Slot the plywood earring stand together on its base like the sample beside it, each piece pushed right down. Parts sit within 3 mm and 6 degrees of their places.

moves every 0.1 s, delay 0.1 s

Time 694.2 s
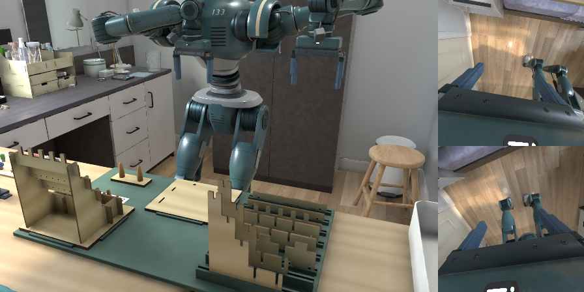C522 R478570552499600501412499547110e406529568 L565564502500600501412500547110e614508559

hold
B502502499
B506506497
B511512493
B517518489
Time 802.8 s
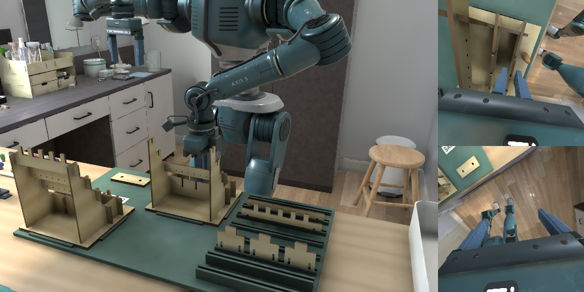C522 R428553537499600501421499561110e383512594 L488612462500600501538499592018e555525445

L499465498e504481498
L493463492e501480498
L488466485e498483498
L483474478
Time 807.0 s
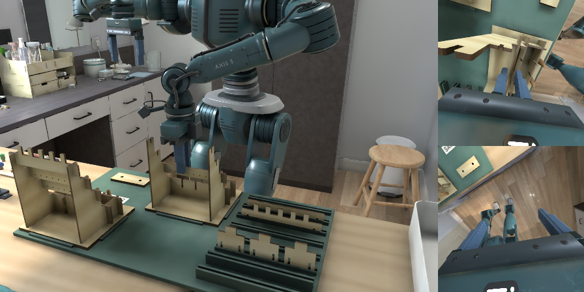C522 R428553537499600501421499561110e383513594 L478602449502600500538499592017e548520444

L500481500
L501471499
L503464497e508481499
L506461491e511479500
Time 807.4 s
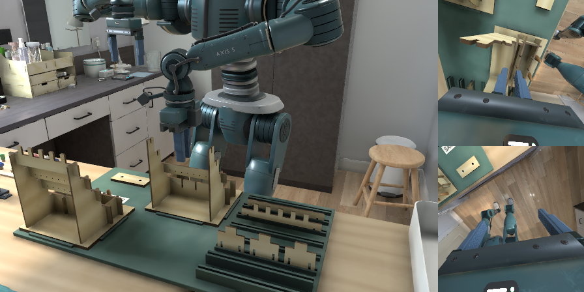C522 R428552537499600501421499561110e383513594 L479590448502600500538499593017e550514443

L509463484
L515469475500500501500
L519477467
L523486460
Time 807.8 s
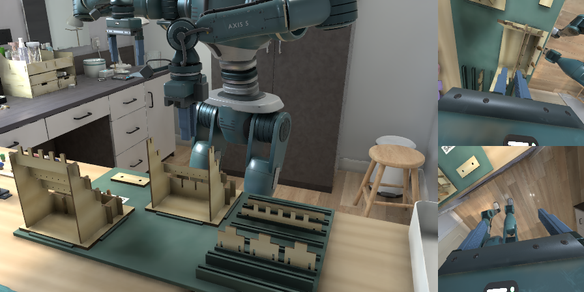C522 R428553537499600501421499561110e383513594 L485576437501600500538500593017e558509444

L525494457
L525500456
L525505457e510500502
L523512460499500501500
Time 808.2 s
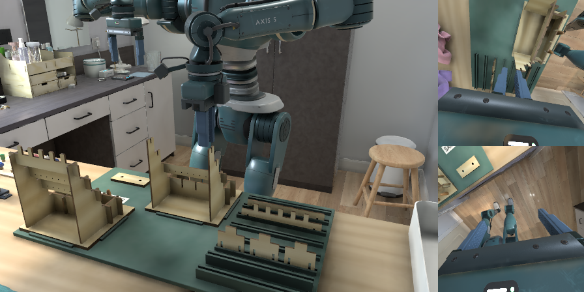C522 R428553537499600501421499561110e383513594 L496576418501600500538499593017e565509445

L520518464
L517526470
L513532477
L508535484
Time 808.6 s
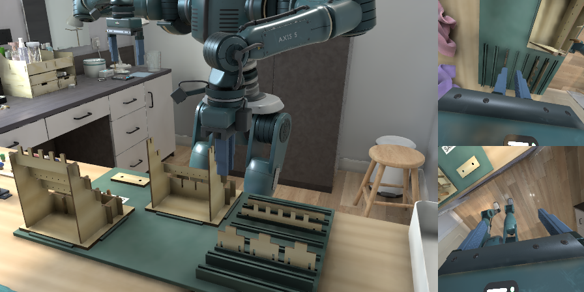C522 R428552537499600501421499561110e383513594 L503586405500600500538500592017e565514445

L505536490
L502536495
L501533498e492511500
L501526499
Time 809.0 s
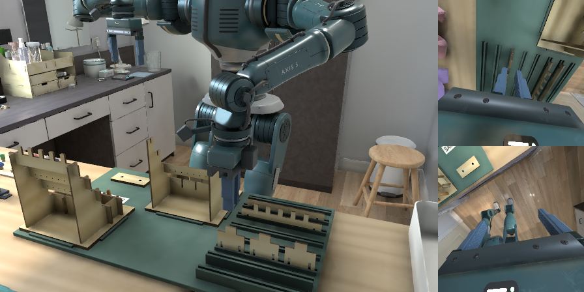C522 R428552537499600501421499561110e383513594 L505602402500600500538500592017e561521445

L500518500
L500510500
hold
hold
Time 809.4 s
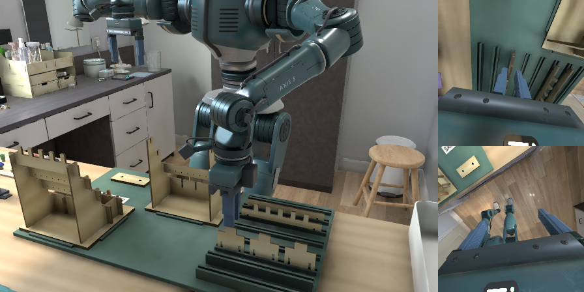C522 R428553537499600501421499561110e383513594 L505607402500600499538501592017e560523445

hold
hold
L499505500
L498511500
L498516500501500499500
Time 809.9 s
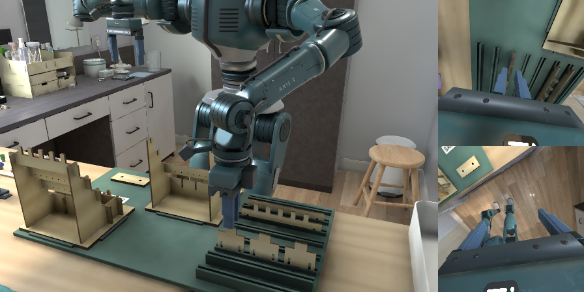C522 R428553537499600501421499561110e383513594 L504609402500600499538500592017e559524445

L499517500
L500515500
L500510500
L500505500
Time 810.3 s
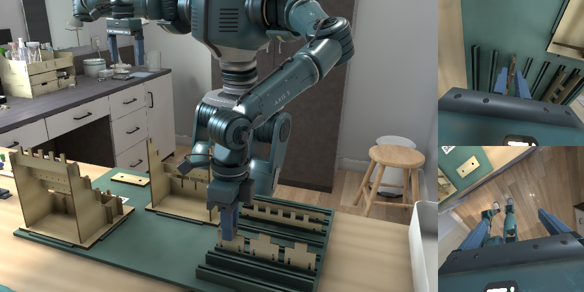C522 R428553537499600501421499561110e383513594 L504616402501600500538499592017e556528445

hold
hold
L500500500500500500483
hold
hold
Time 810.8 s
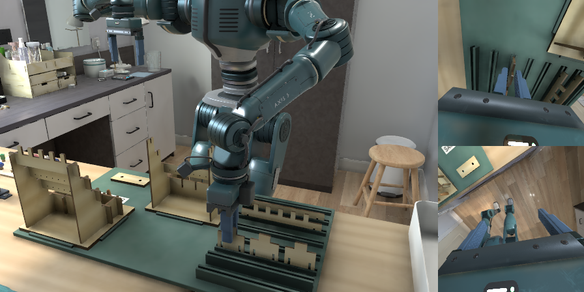C522 R428553537499600501421499561110e383513594 L504616402501600500538499592008e556528445

hold
hold
hold
L500491500
L500481500
